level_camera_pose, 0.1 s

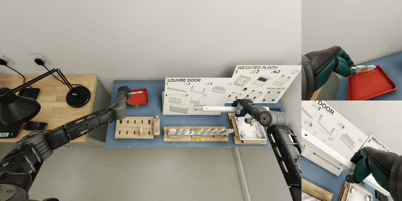R 498 730 246, 0 100 1, 0 -1 100, 38, tips 15 19 124, 23 73 125, 7 73 125, -10 43 56. L -141 772 376, 13 93 34, 22 31 -93, 3, tips 14 -38 125, 20 -55 125, 4 -56 125, -10 -40 67. Base. Head 16 67. Camera 1732, 0 92 39, 100 0 0
R624683312500600501500499600038t500500500i500500500m500500500r500500500 L465693344513593534522531407003t500500500i500500500m500500500r500500500 B500500500 E500500

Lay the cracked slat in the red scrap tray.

R624682312500600501500499600024t501513498i499494499m500494498r500499500 L464696344513593534522531407000t500495499i500503499m500502499
